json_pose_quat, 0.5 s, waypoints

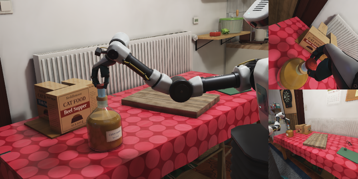R 723 -262 291, 6 -1 -100, 75 -66 5, 33, tips 13 22 124, 23 71 125, 6 70 125, -10 43 56, -22 42 51. Base. Camera 548 1011 623, 2 -96 -27, -100 -1 -6
{"arm": {"position": [0.723, -0.262, 0.291], "rotation": [0.018, 0.910, 0.413, 0.024], "gripper": 0.033, "thumb": [0.013, 0.022, 0.124], "index": [0.023, 0.071, 0.125], "middle": [0.006, 0.070, 0.125], "ring": [-0.010, 0.043, 0.056], "little": [-0.022, 0.042, 0.051]}, "base": [0.000, 0.000, 0.000]}

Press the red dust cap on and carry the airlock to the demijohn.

{"arm": {"position": [0.723, -0.261, 0.290], "rotation": [0.017, 0.910, 0.413, 0.023], "gripper": 0.040, "thumb": [0.013, 0.017, 0.124], "index": [0.023, 0.075, 0.125], "middle": [0.006, 0.074, 0.125], "little": [-0.021, 0.042, 0.051]}, "base": [0.000, 0.000, 0.001]}
